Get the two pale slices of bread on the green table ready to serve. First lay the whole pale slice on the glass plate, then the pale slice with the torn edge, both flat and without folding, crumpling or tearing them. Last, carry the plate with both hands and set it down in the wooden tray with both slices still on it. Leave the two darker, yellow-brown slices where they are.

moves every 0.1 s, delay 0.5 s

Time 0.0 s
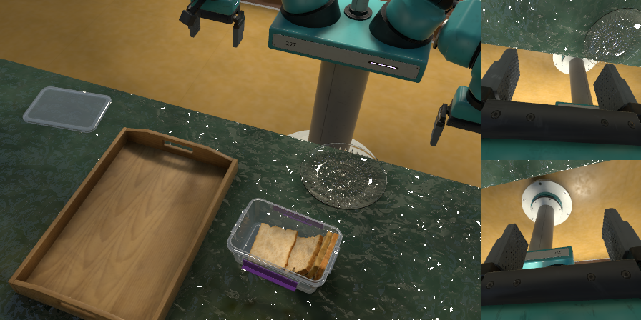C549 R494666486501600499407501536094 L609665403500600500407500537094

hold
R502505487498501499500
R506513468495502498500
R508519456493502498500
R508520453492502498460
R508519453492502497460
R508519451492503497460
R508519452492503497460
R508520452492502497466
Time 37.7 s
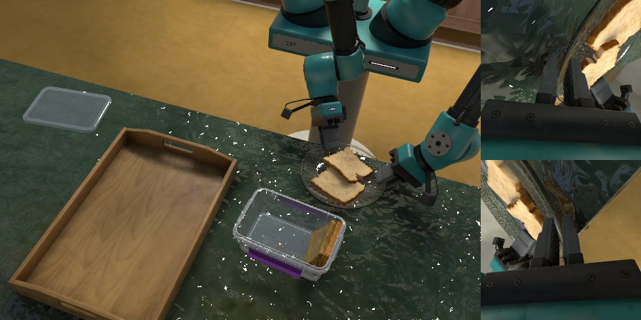C549 R565730458513568428487574566009 L591729433435576507426435514012

R494467502 L498467497
R492468501 L496467496
R486471500 L489470496497500498500
R479476499501498502500 L482475495
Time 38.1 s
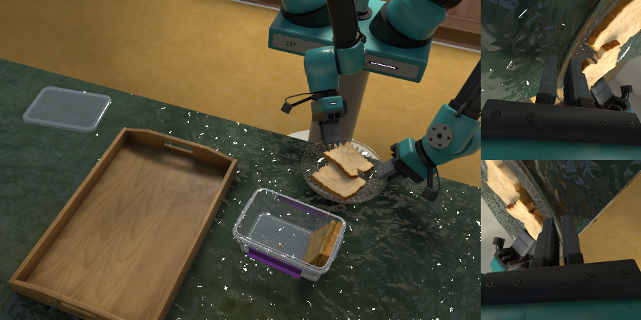C549 R565724458513568428486573567009 L591723434435576508426435514012

R469483497 L472482493
R461490496501498502500 L465489491
R454495494 L457495490497499498500
R449498493501498502500 L453497489
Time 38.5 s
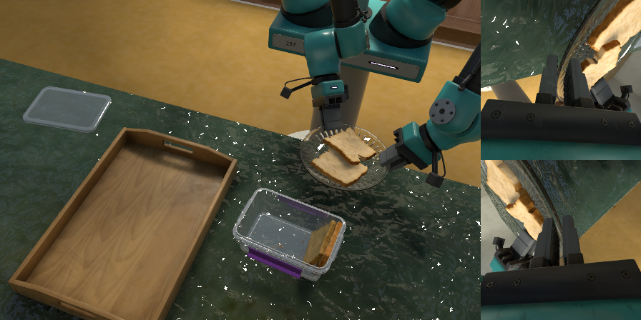C549 R563710458513568428486573567009 L589709433435576508425435514012

R447500493501498502500 L451499489498499498500
R448500493501498502500 L451499490
R450500493501498503500 L454499490497499499500
R452500493501498503500 L455499490497498499500
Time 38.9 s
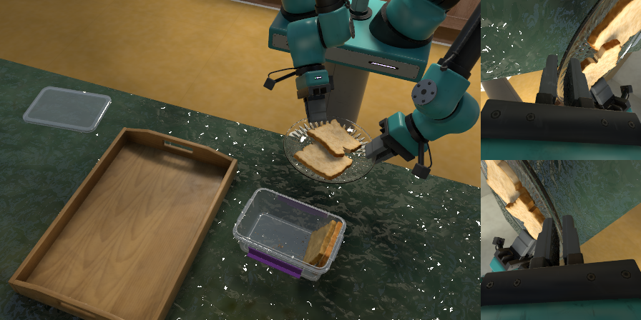C549 R548703455514568428486573566009 L575703431435576507425435513012

R454500493501498503500 L457499491
R455500494 L458499492
R457500494501498503500 L460499492
R457500493 L461500492498498498500
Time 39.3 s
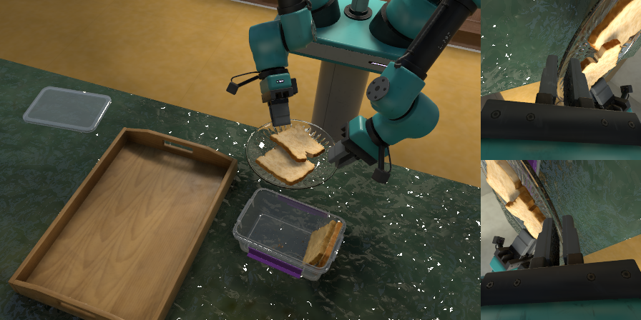C549 R529703452516568428485573566009 L556703428436576506425435512012

R458500493501498503500 L461500492
R458500494 L461500493
R459500494 L462500493498498499500
R458500493501498503500 L461500493
